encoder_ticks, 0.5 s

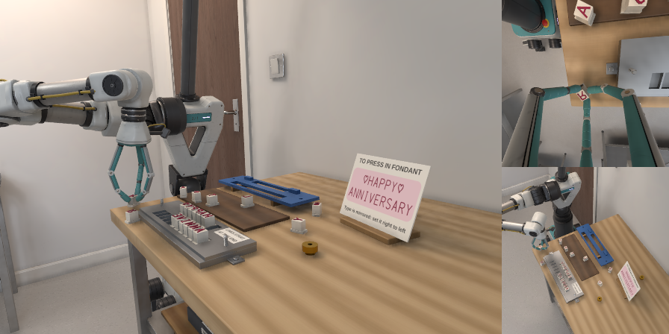R joints 145 76 -116 129 -74 100 -98, 377 -296 31, -11 -6 -99, 85 -53 -6, 18, tips 0 -17 199, 10 6 197, -14 12 199. Torso joints 145. Camera 1302 -502 268, -84 52 -19, 53 85 -4
3702,2918,725,3512,1207,3189,938,18,0,-17,199,10,6,197,-14,12,199,145

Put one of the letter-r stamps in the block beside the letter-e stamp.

3783,2891,731,3458,1256,3209,1217,18,0,-15,199,15,8,199,-14,6,199,144
